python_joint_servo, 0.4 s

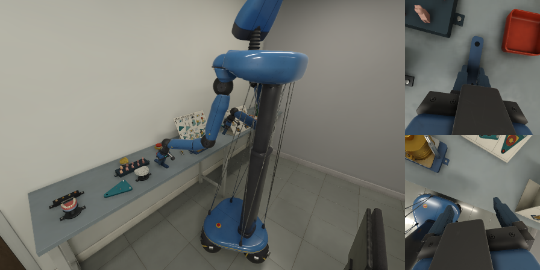R joints 2 -29 136 0 -82 -36, 344 -224 1018, 42 -1 -91, 51 -83 24, 94. L joints 26 6 78 10 -61 -26, 524 390 867, 42 3 -91, 5 -100 0, 26. Torso joints 832. Base. Camera -468 996 1622, 61 -68 -41, -74 -67 1
right.servo_j([0.036, -0.508, 2.382, 0.008, -1.439, -0.631])
right.gripper.move(0.094)
left.servo_j([0.448, 0.110, 1.356, 0.182, -1.069, -0.451])
left.gripper.move(0.026)
torso.move(0.832)
base.move(0.000, 0.000, 0.000)

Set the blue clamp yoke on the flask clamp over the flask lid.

right.servo_j([0.040, -0.511, 2.384, 0.010, -1.437, -0.634])
left.servo_j([0.448, 0.094, 1.453, 0.174, -1.148, -0.435])
left.gripper.move(0.016)
